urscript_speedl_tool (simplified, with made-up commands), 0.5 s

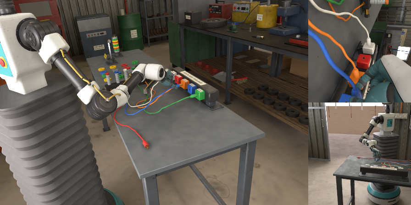R 62 500 1183, 71 66 26, -34 0 94, 5, tips 16 32 124, 16 59 125, 7 45 63, -10 43 56, -22 41 51. Base. Camera 1474, -4 44 89, 100 9 0

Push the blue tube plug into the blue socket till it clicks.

speedl(in_tool([-0.023, 0.006, 0.034, -0.04, 0.00, -0.04]), a=5)
rq_move(255)
set_thumb([-0.002, -0.021, 0.009])
set_index([-0.004, 0.020, 0.010])
set_middle([0.000, 0.000, 0.000])
set_ring([0.000, 0.000, 0.000])
set_little([0.000, 0.000, 0.000])
set_base([0.000, 0.000, 0.000])
